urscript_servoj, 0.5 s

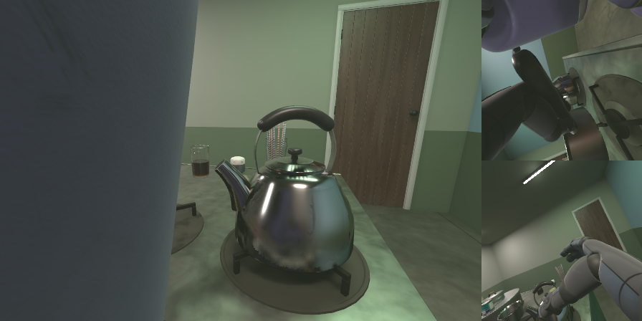R joints 52 25 -23 119 -88 51 -138, 453 -33 355, -36 91 -22, 82 41 39, 83, tips 17 -11 104, 26 92 107, 7 92 107. L joints -25 6 98 129 115 -100 -119, 155 504 146, 79 33 -52, -41 91 -4, 13, tips 16 -20 105, 26 -49 107, 7 -49 107. Torso joints 258. Camera 215 82 247, 49 85 -22, 87 -50 0
servoj([0.9007, 0.4382, -0.3963, 2.0815, -1.5385, 0.8840, -2.4094]) # right
rq_move(0) # right
set_thumb([0.017, -0.011, 0.104]) # right
set_index([0.026, 0.092, 0.107]) # right
set_middle([0.007, 0.092, 0.107]) # right
servoj([-0.4426, 0.1036, 1.7159, 2.2500, 2.0055, -1.7441, -2.0758]) # left
rq_move(214) # left
set_thumb([0.016, -0.020, 0.105]) # left
set_index([0.026, -0.049, 0.107]) # left
set_middle([0.007, -0.049, 0.107]) # left
set_torso([0.258])

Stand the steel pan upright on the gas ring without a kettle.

servoj([0.8978, 0.4388, -0.3957, 2.0821, -1.5375, 0.8834, -2.4116]) # right
servoj([-0.4525, 0.0479, 1.6657, 2.2218, 1.9761, -1.7231, -2.1805]) # left
rq_move(255) # left
set_thumb([0.016, -0.060, 0.086]) # left
set_index([0.026, -0.020, 0.084]) # left
set_middle([0.007, -0.043, 0.106]) # left
